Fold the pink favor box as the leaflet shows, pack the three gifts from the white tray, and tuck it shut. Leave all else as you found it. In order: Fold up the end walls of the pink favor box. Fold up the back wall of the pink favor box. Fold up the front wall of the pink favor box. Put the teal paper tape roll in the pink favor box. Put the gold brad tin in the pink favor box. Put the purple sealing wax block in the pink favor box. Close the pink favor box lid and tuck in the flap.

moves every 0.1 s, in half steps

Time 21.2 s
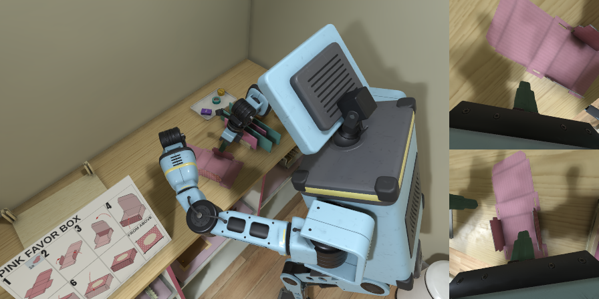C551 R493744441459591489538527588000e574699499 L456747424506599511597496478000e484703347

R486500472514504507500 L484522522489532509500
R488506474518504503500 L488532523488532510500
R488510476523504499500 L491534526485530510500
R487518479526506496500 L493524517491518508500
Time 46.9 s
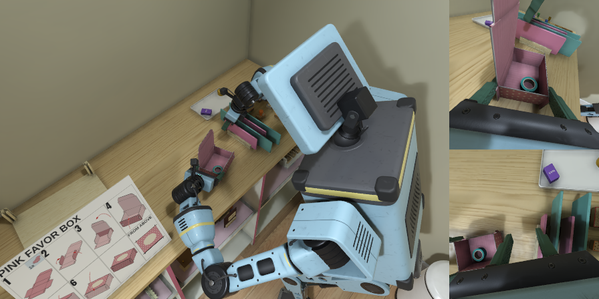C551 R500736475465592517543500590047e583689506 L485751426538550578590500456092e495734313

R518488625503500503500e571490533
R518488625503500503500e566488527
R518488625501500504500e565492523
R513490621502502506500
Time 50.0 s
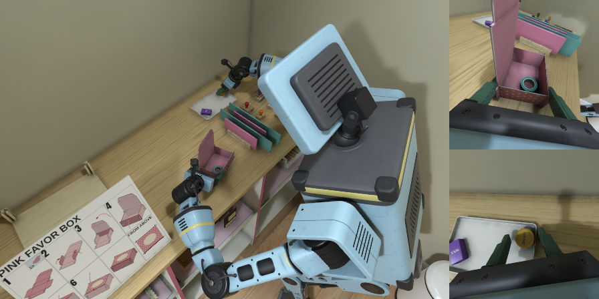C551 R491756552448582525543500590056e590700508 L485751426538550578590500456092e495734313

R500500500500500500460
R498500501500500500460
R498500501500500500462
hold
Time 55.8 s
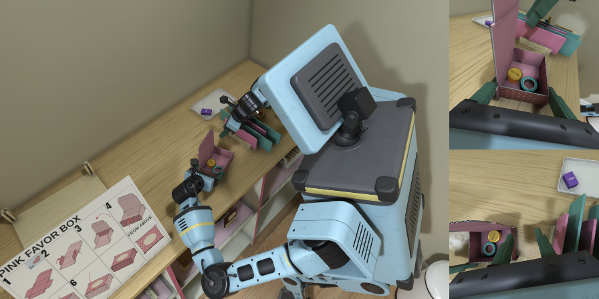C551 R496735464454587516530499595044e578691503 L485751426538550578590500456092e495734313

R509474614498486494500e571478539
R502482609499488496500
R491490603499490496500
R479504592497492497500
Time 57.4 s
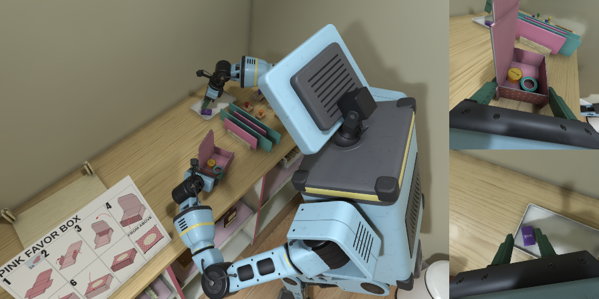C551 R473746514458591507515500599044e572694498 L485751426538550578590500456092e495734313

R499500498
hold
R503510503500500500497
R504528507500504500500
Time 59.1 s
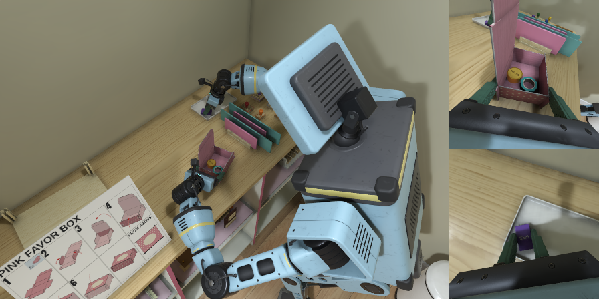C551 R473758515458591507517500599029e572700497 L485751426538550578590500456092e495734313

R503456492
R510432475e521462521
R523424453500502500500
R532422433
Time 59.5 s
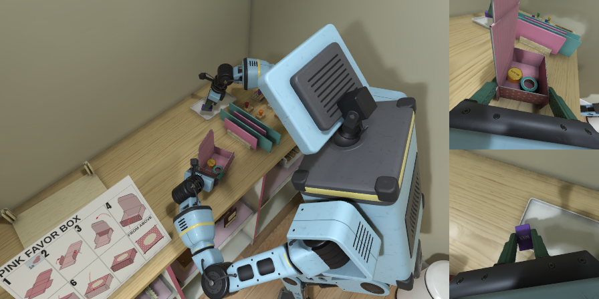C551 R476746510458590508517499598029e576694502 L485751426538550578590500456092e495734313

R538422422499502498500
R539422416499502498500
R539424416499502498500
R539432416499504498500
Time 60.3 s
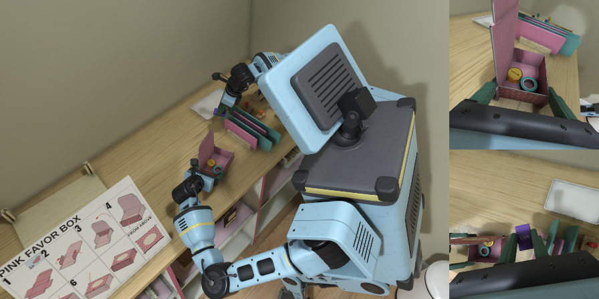C551 R492722474458590511524500597029e582683506 L485751426538550578590500456092e495734313

R531536404499514498500
R528550404499514498500
R525560407500514497500
R516560415502514499500
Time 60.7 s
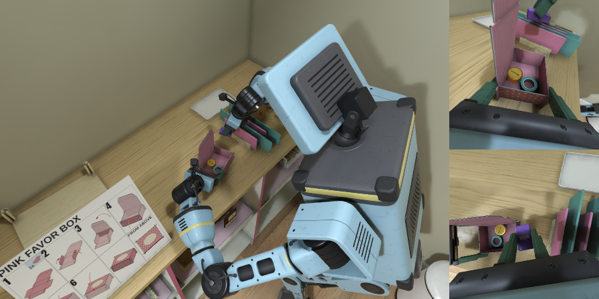C551 R498731454460591515534500594029e574685501 L485751426538550578590500456092e495734313

R503558424500512500500
R485552439500510500500
R466546455500510500500
R465532472
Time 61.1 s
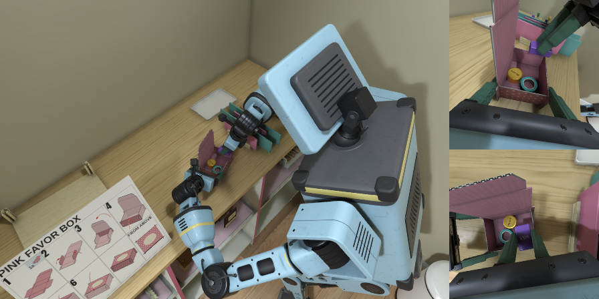C551 R496743440462591518542499591029e564692492 L485751426538550578590500456092e495734313

R481514487498502501500
hold
hold
hold
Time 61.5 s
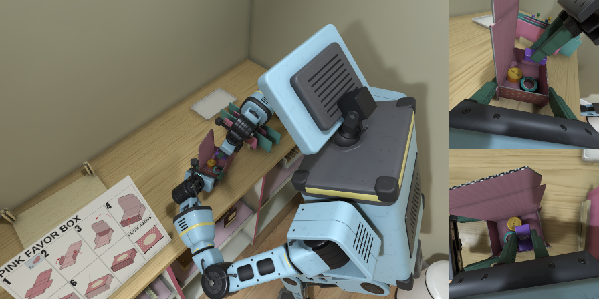C551 R493744439462591518543500590029e562693490 L485751426538550578590500456092e495734313

hold
R503524503
R505548506e504518502
R507558505
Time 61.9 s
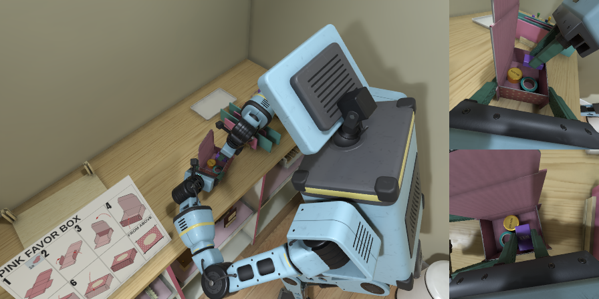C551 R494751439462591518543500590029e562695490 L485751426538550578590500456092e495734313

R505550503500500500500
R504540502
R501528502
R500516500
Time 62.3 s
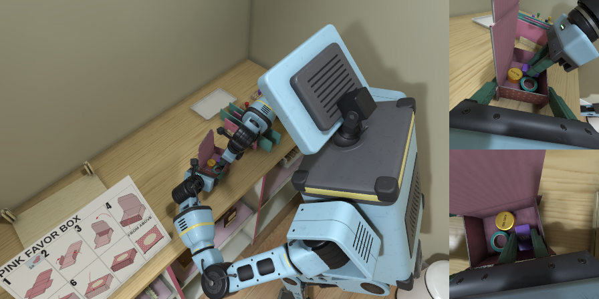C551 R495758440462591518543500590029e563700490 L485751426538550578590500456092e495735313

R500506500
hold
hold
R500504500500500497510
R500504500500500497507
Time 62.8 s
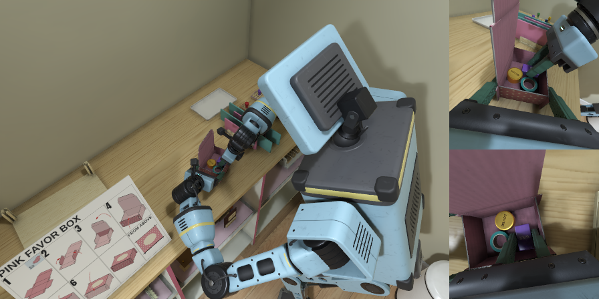C551 R495759439462591518543500590038e563700490 L485751426538550578590500456092e495735313

R500502500
hold
R500484500500498500500
R497456500503496500500
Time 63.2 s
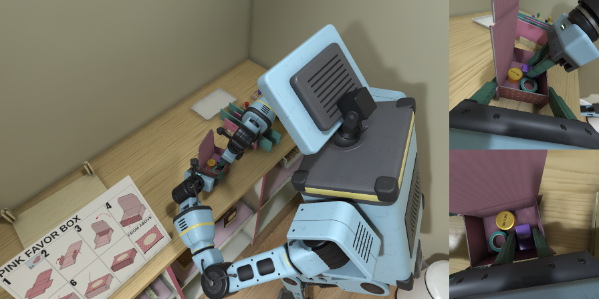C551 R495757440462591518542499591035e563700490 L485751426538550578590500456092e495735313

R496434498510486499500
R493426495519470497500
R489424494524458495500e486436493
R488424495527452495500e489432494
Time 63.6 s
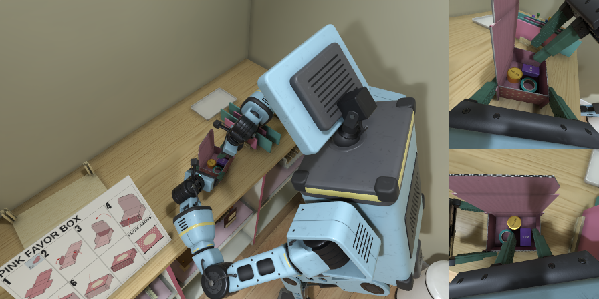C551 R493741439459589522520485597036e561689489 L485751426538550578590500456092e495735313

R487426498529450494500
R489428499529448494500
R486432499530448495500
R484438500530448495500
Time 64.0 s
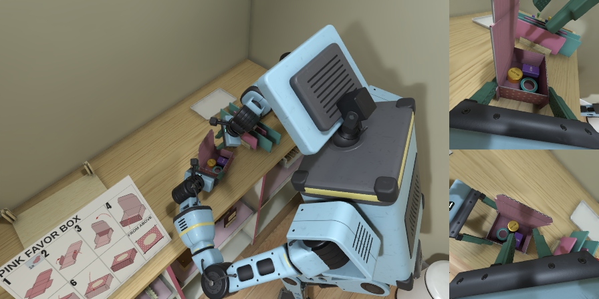C551 R490726438454585525481463591036e560677488 L485751426538550578590500456092e495735313

R483446502532450494500
R478454506532450494500
R471466509530448495500
R467476510530448495500e505472496
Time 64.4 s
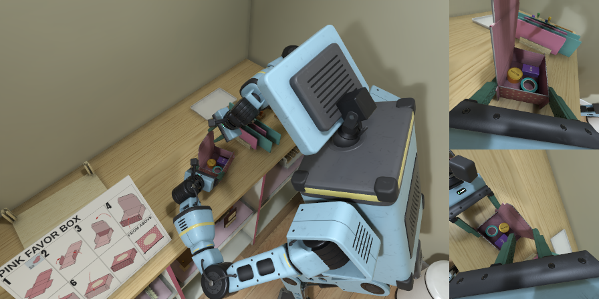C551 R485717440448581525449446567036e561669487 L485751426538550578590500456092e495735313

R464480510530448495500
R463482509530448495500
R471488509523460496500
R485494505511480498500
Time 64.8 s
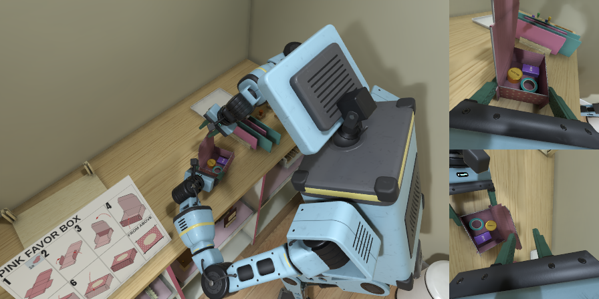C551 R478713442443579523430439536036e561665486 L485751426538550578590500456092e495735313

hold
R500500500
hold
R500524500500500500494
R498566501
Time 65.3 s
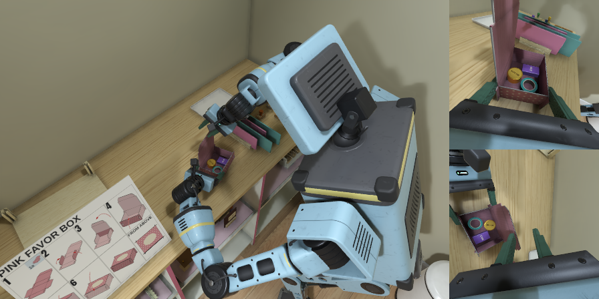C551 R478715442443579523430438535035e561666487 L485751426538550578590500456092e495735313

R497588503
R494578502
R494554502
R498536501500500500500
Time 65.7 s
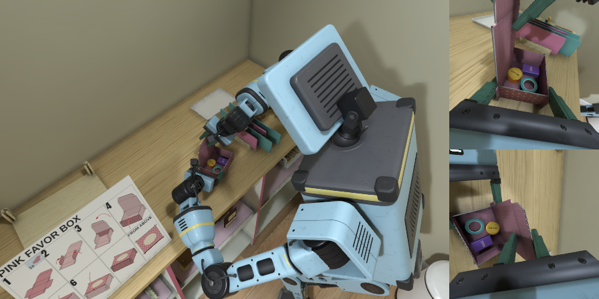C551 R477730442442578523430438535030e560674487 L485751426538550578590500456092e495735313

R500512500498500494500e497500497
R500474500491500481500e500474494
R502452499488500476500
R503452497487500479500
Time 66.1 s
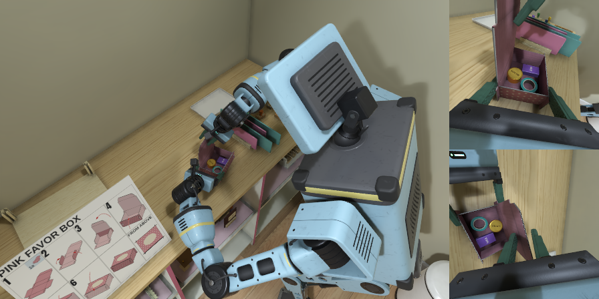C551 R478726442451585519424448538030e559671486 L485751426538550578590500456092e495734313

R505468496489498481500
R503468497491498481500
R502470499491500481500
R498474501491500481500
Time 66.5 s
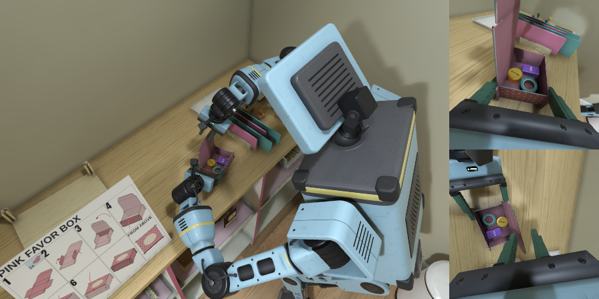C551 R479720442464593512417462541030e558668484 L485751426538550578590500456092e495734313

R494478502490498482500
R493480504490498482500
R496486501493500485500
hold
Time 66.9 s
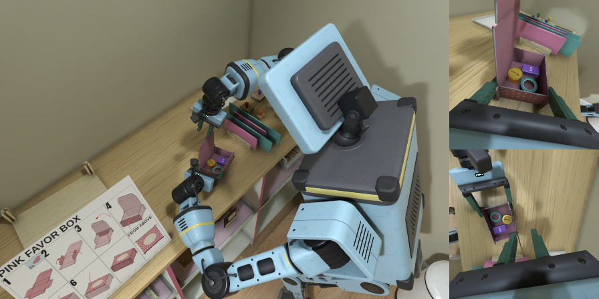C551 R478715442476597506413476542030e556667480 L485751426538550578590500456092e495734313

R500498500499500498500
R498500501
hold
hold
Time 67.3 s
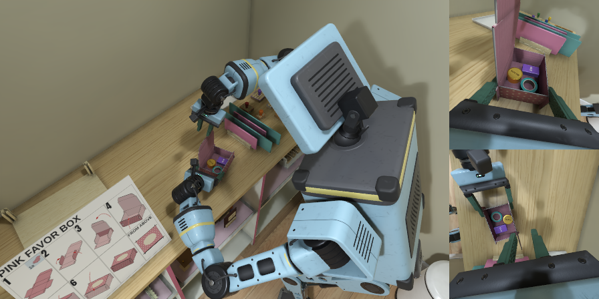C551 R477715442477597505412477543030e556667480 L485751426538550578590500456092e495734313

R500500500
R500502500
R493508504498500494500
R488516508495500488500
R493520504
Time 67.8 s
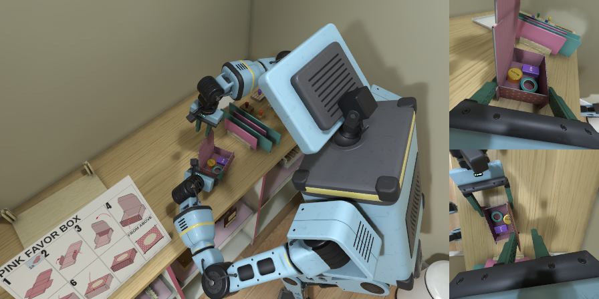C551 R476717443482598503411482543030e554669478 L485751426538550578590500456092e495734313

R502518499
R510514496500500500500
R513516494
R518522493
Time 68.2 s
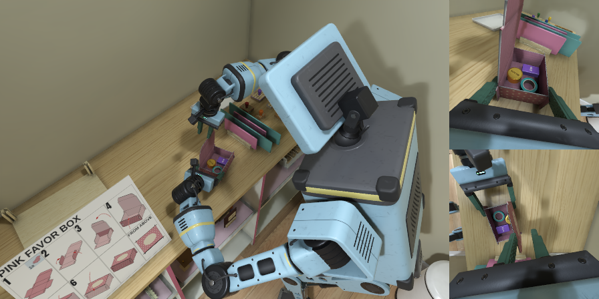C551 R478719442482598503411482543029e554670479 L485751426538550578590500456092e495734313

R519528491
R516536494
R510544496
R506536498
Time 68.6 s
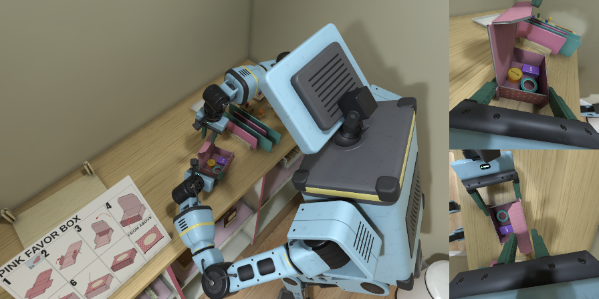C551 R482724440482598503411483543030e556672481 L485751426538550578590500456092e495734313

R506528498
R504526499500500500500
R503524500
R500516500
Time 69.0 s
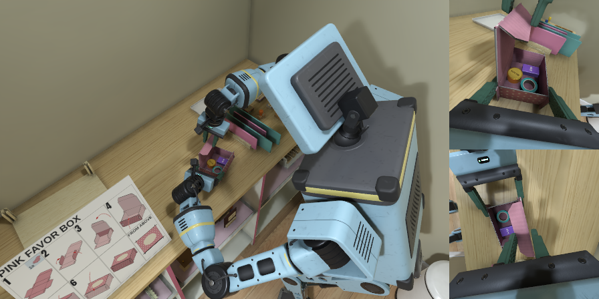C551 R483729440482598503411483543030e556674482 L485751426538550578590500456092e495734313

hold
R498502501
hold
R502502499501500502493
R516508494506500510500
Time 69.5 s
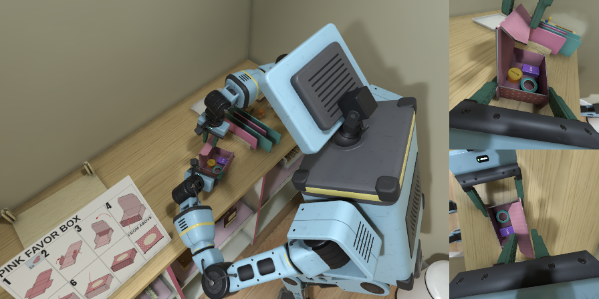C551 R483730440482598503411483543024e556675482 L485751426538550578590500456092e495734313

R531512487510500521500
R537518484510502521500
R532522485507502518500e513496515
R526526488507500515500
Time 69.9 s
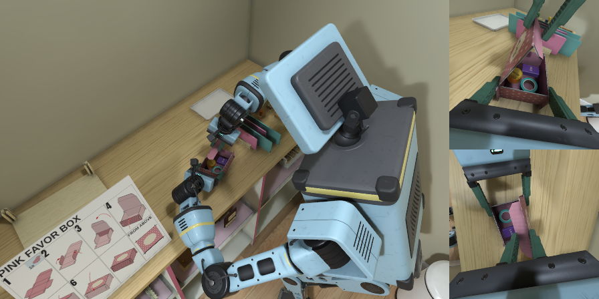C551 R489733437468594510415467542023e560674487 L485751426538550578590500456092e495734313

R522528489507500515500
R519530491506500513500
R518534493506500513500
R513534494509500513500
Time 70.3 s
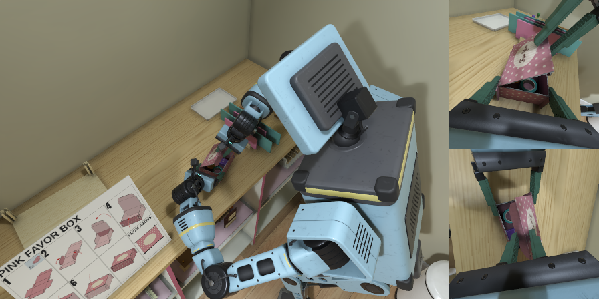C551 R494739434458590515419456540023e561675489 L485751426538550578590500456092e495735313

R512534495508500512500
R509534495504500507500
R507534496
R509522495
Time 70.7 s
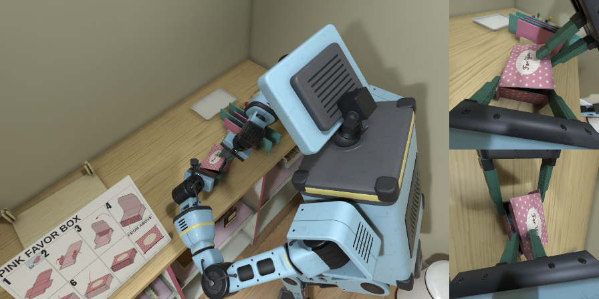C551 R496745433453586518422450538023e560679488 L485751426538550578590500456092e495735313

R513510494
R515508493499500498500
R512512495499500496500
R507518496498500494500
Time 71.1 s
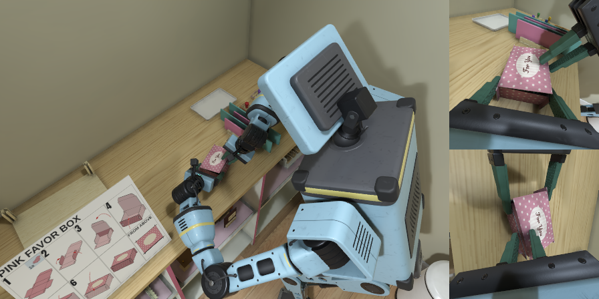C551 R499748432454587517422451539023e560681488 L485751426538550578590500456092e495735313

R503520500
R500514500
R498510501499500498500
hold
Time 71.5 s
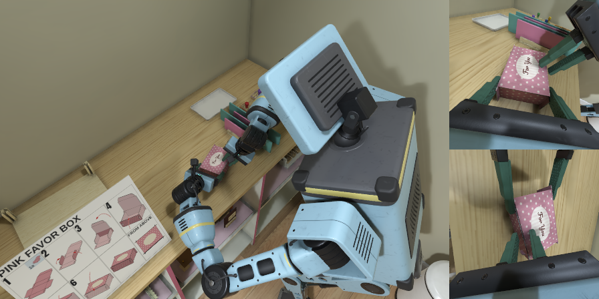C551 R499749432455588517421452539023e560682488 L485751426538550578590500456092e495735313

hold
R498510501 L500502500499500498518
R498512501 L499500498
R498512501 L492492488
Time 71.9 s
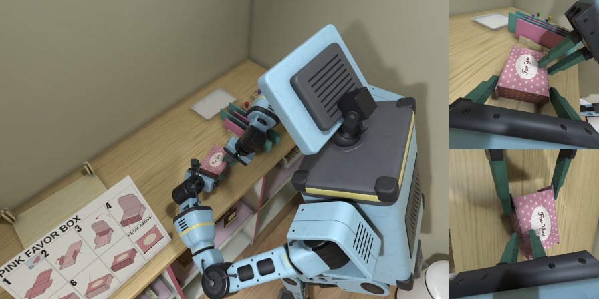C551 R499750432455588517421452539023e560682488 L485751426538550578590500456110e495735313

R498512501 L488480476
L484476469
R498512501 L484478472
L488488484
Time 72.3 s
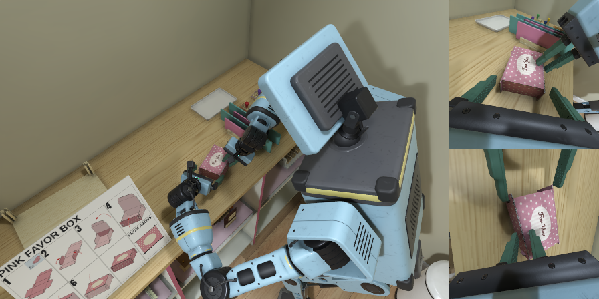C551 R499750432455588517421452539023e560682488 L482747420538550578590500456110e494732308

hold
hold
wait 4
L497500503
hold
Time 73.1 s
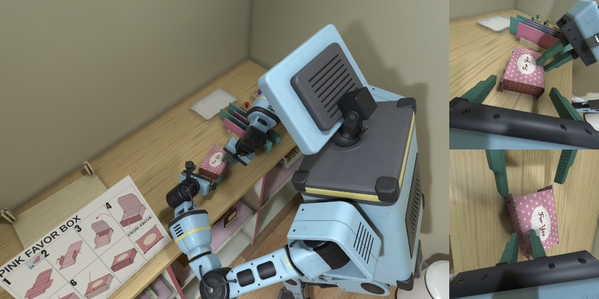C551 R499750432455587517422452539023e560682488 L481746420538550578590500456110e494732308

hold
hold
R505480503497502497540e504478502 L490488479498500501500
R511448509495504497540 L483472459495500504500
R516430528489506496540 L481456448491498508500
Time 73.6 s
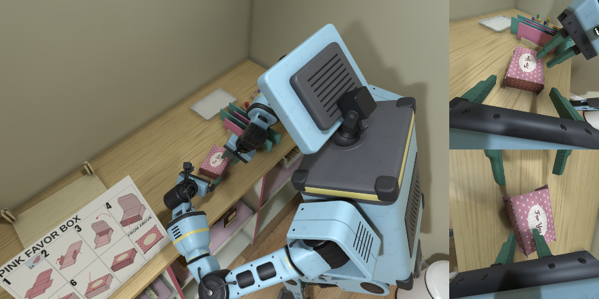C551 R500745433456588516422453541042e561678490 L479744415537552577590500456110e493729305

R526444549482510494540 L488452447486498512500
R529452570479516494540 L490444445482498516500
R534460582476518494539 L493442446479498518500
R535462586474520494500 L495462464485498513500
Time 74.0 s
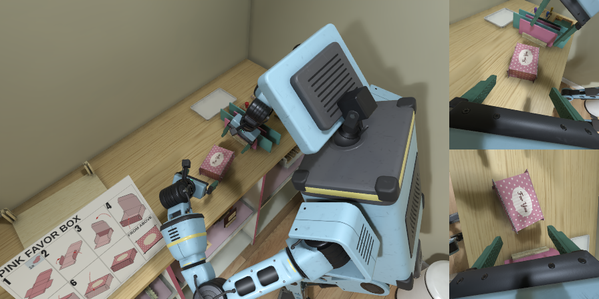C551 R506734446461592507425463555100e577675502 L477732403529565571591505458110e490719296

R531466579474518494500
R519480550485512495500e556496528
R507494518e517494507
R500500500e499494498
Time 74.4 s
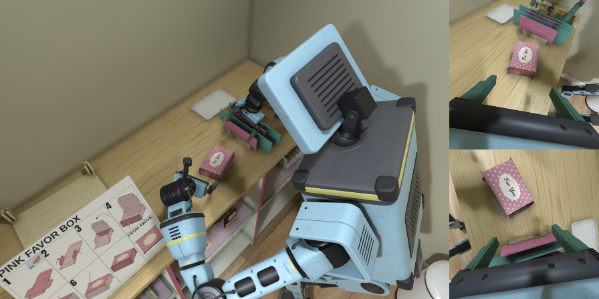C551 R511730458464593499429473565110e589675508 L477731402527567569591506458110e489718295

R499498498500500500500
hold
hold
L500500500
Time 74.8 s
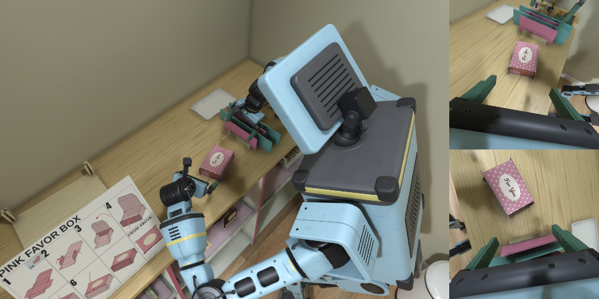C551 R511730457464593499429473565110e589674508 L477731402528567569591506458110e490718295

hold
L502498499
hold
hold
hold
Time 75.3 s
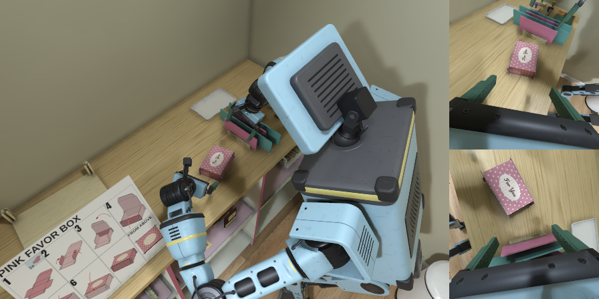C551 R511730457464593499429473565110e589674508 L477730402528567569591506458110e490718295

hold
hold
hold
hold
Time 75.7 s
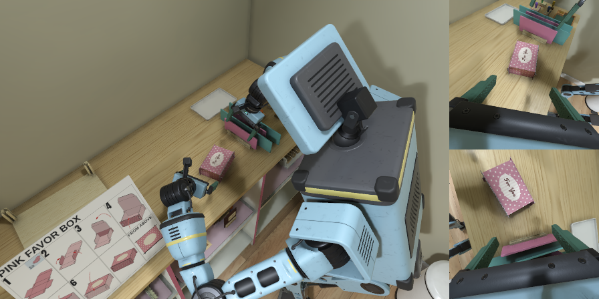C551 R511730457464593499429473565110e589674508 L477730402528567569591506458110e490718295

hold
hold
hold
hold
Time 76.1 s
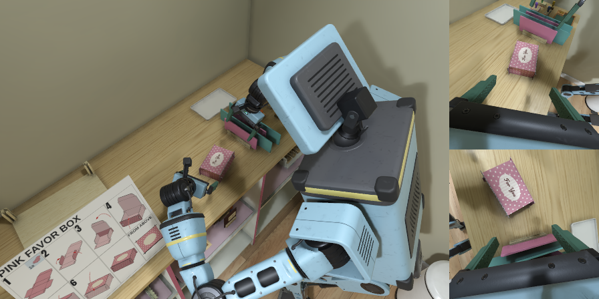C551 R511730457464593499429473565110e589674508 L477730402528567569591506458110e490718295

done
